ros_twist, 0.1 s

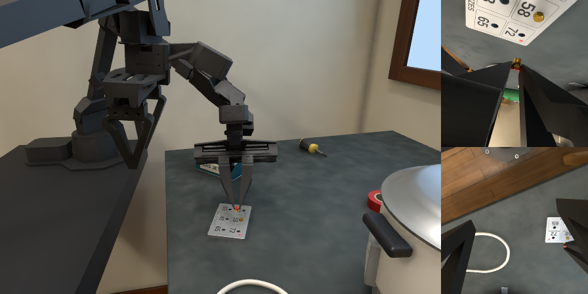R 288 -3 184, -8 1 -100, 4 100 0, 66. L 424 64 54, -7 -74 -67, 99 -12 3, 7. Camera 371 -384 334, 6 93 -37, 100 -7 -3

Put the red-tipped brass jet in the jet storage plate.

right_twist: {linear: {x: 0.000, y: 0.000, z: 0.000}, angular: {x: 0.00, y: 0.00, z: 0.00}}
right_gripper: {position: 0.066}
left_twist: {linear: {x: 0.005, y: -0.033, z: -0.028}, angular: {x: -0.07, y: 0.00, z: 0.00}}
left_gripper: {position: 0.006}
